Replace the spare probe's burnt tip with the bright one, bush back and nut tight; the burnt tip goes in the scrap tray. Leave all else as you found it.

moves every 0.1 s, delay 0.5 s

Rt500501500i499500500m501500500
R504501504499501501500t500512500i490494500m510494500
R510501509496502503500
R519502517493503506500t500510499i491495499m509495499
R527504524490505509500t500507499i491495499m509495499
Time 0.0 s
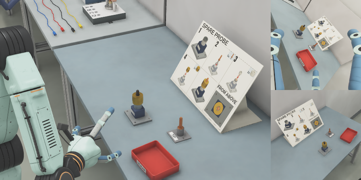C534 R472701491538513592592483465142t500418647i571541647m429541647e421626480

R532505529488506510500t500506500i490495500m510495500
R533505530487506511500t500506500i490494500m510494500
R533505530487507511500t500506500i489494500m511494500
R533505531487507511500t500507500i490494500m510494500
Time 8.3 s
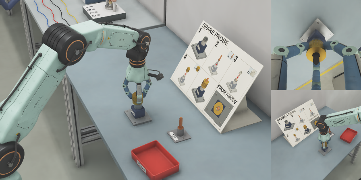C534 R499742592500600500419500442039t500474646i524514646m477515646e446650530

R500500500500555501500t500498500m498500500
R500501500500555500500
R500500500499555500500
R500500500500555501500t500499500
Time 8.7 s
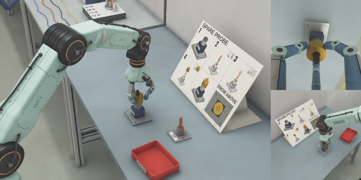C534 R499742592500600500401500512043t500471646i525515646m475516646e446650530

R500500500500554501500t500499500
R500500500500554500500t500499501
R500500500499554500500
R500500500500554501500
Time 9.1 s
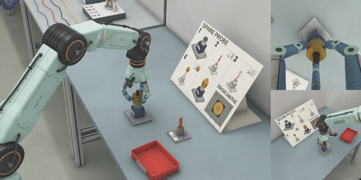C534 R499742592500600500443500582046t500469646i527515646m473516646e446650530

R500500500500554500500
R500500500500554500500
R500500500500554500500
R500500500500554501500
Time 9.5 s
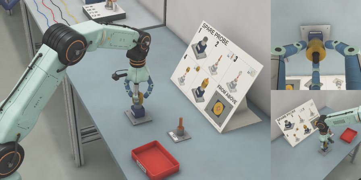C534 R499742592500600500523500597047t500468646i527515646m473516646e446650530

R500500500500555501500
R500500500500554500500
R500500500500554500500
R500500500500554500500
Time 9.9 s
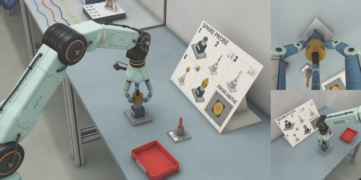C534 R498742592500600500588500548047t500468647i527515646m473516646e446650530

R500500500499554500500
R500500500500553501500
R500500500500555501500
R500500500500555500500
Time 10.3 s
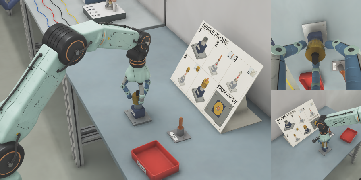C534 R499742592500600500594500467047t500468647i527515646m473516646e446650530

R500500500499554500500
R500500500499550500500
R500500500500531500500
R499500500500511500500
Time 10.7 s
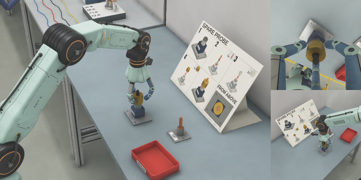C534 R498742592500600500540500408047t500468647i527515646m473516646e446650530

hold
hold
R500500500500498500500t500505500i496498501m504498501
R500500500500497500500
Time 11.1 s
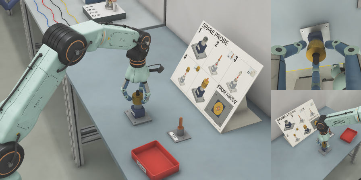C534 R499742592500600500460500408047t500468647i527515646m473516646e446650530

R500499500500497500500t500505500i496498500m504498500
R500500501500493500500t500505500i495497500m505497500
R500500501500474500500t500505500i499499500m505497500
R500500500500455500500t500505498i493496497m507496497
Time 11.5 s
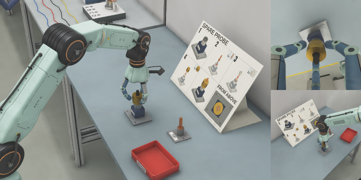C534 R498742592500600500451500413047t500468647i527515646m473516646e446650530

R500500500501447500500t500515493i479487489m521489489
R500500500501446500500t500525487i468480479m532483479
R500499500500444499500t500527485i465478475m535481475
R500499500500445499500i466479476m535482476
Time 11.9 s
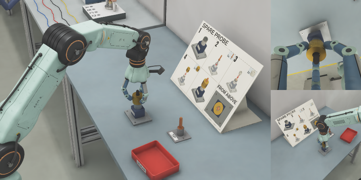C534 R498742592500600500458500409039t500474647i524514647m476514647e446650530

R500499500501446500500
R501499500501445500500
R501499500500446500500
R501499501500445500500
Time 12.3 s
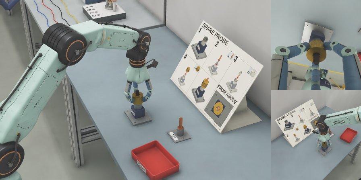C534 R498742592500600500530500405034t500476646i522514646m477512647e446650530

R501499501501445500500
R501499501501446499500i468479477m536484477
R501499501500446499500
R501499501500445500500
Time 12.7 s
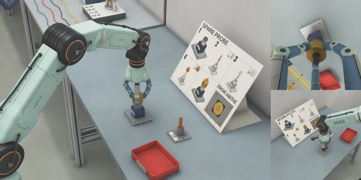C534 R498742592500600500591500459034t500476646i521514646m477512646e446650530

R501499501501445500500
R500499502501445500500
R500499502500446500500
R500499502500446500500
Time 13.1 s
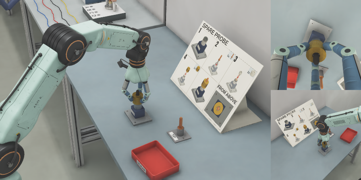C534 R498742592500600500592500540034t500476646i521513646m477511646e446650530

R500499502501446500500
R500499501501445500500
R499499501501445499500
R499499501501446499500
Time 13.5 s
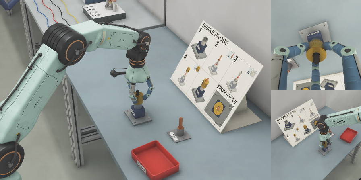C534 R498742592500600500531500595034t500476646i522513646m478512646e446650530

R499499501500445500500
R499499501500445500500
R499499501500445500500m535485477
R499499501500445500500
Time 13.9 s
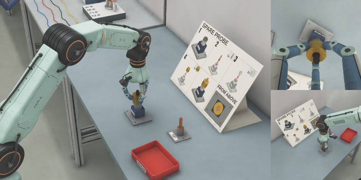C534 R499742592500600500450500587034t500476646i522512646m478512646e446650530

R499499501501446500500
R499499500501450500500
R499498500500468500500
hold
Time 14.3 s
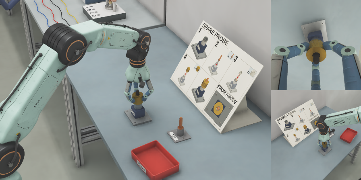C534 R499742592500600500403500523034t500476646i522512646m478512646e446650530

hold
Ri465481476m534483477
Rt500520490i472485484m527486484
Rt500507497i490494496m510495496
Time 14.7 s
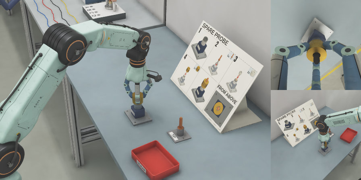C534 R498742592500600500417500445034t500476646i523512646m479513646e446650530

R500499500500502500500t500499500i501500500m499500500
R500499500500504500500t500497500i502501500m497502500
R500499499500508500500t500496500i503502500m496502500
R500500499500525500500
R500500500500544500500t500498500m498501500
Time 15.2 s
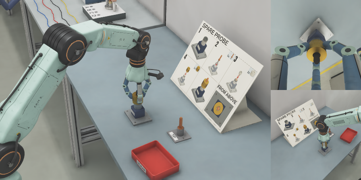C534 R498742592500600500423500437034t500476646i524512646m479513646e446650530

R500500500500553500500t500498500i501501500m498501500
R500500500500554500500i500501500
R500500500500554500500t500498501i500501500m498500500
R500500500500555501500
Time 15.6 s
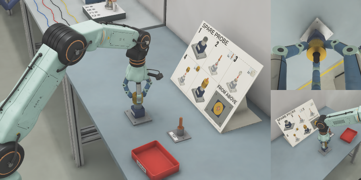C534 R498742592500600500416500446042t500472646i527514647m476515646e446650530

R500500500500555501500i500501500
R500500500500555500500
R500500500499555500500
R500500500500554501500
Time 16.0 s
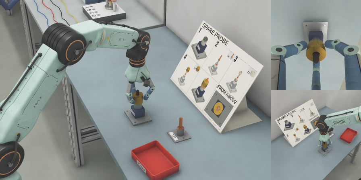C534 R498742592500600500403500523046t500470646i528515647m474516647e446650530

R500500501500555501500
R500500500500555500500
R500500500500555500500
R500500500500555501500
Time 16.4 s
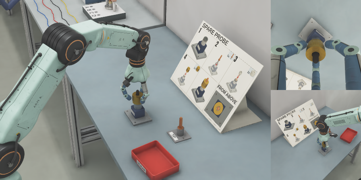C534 R498742592500600500452500588047t500469647i528516647m473516647e445650530

R500500500500555501500
R500500500499554500500
R500500500499554500500
R500500500500554500500
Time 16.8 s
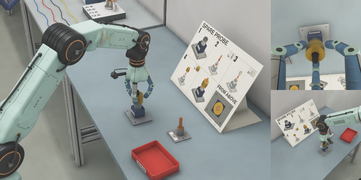C534 R498742592500600500532500595047t500469647i528516647m473516647e446650530

R500500500500555500500
R500500500500555501500
R500500500500555501500
R500500500500555500500
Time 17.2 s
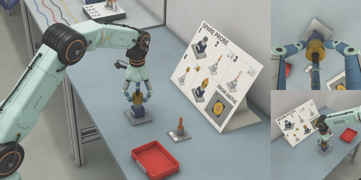C534 R498742592500600500592500540047t500469647i528516647m473516647e446650530

R500500500500555500500
R500500500500554500500
R500500500499554500500
R500500500499554500500
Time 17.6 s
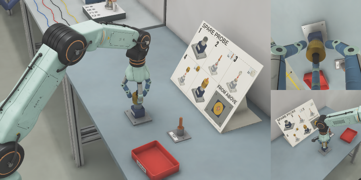C534 R498742593499600500591500459047t500469647i528516647m473516647e446650530

R500500500500555500500
R500500500500550500500
R500500500500532500500
R500500500
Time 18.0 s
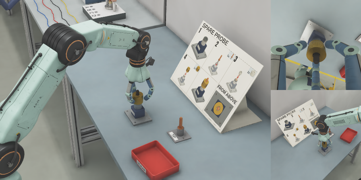C534 R498742592500600500531500405047t500469647i528516647m473516647e446650530

hold
hold
R500500500500499500500t500506500i495497500m504498500
R500500500500498500500
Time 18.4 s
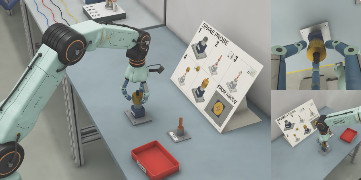C534 R498742592500600500456500410047t500469647i528516647m473516647e446650530

R500500500500497500500t500506500i495497500m504498500
R500500500500492500500t500506500i499500500m504497500
R500500500500474500500t500501499m504497500
R499500500500456500500t500511496i486491494m513493495
R499500499500448500500t500520490i474484485m525488486
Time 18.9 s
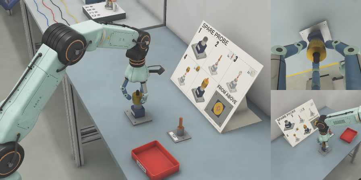C534 R498742592500600500453500412046t500470647i527515647m473516647e446650530

R500500499500446500500t500529484i464478475m534483476
R500499500501445500500m534483477
R501499500501445500500
R501499500500445499500
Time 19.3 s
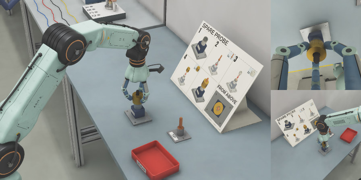C534 R498742592500600500472500404038t500475647i524515647m476513647e446650530

R501498500500445499500m534484478
R501499500501445500500
R501499501501445500500
R501498501500446500500
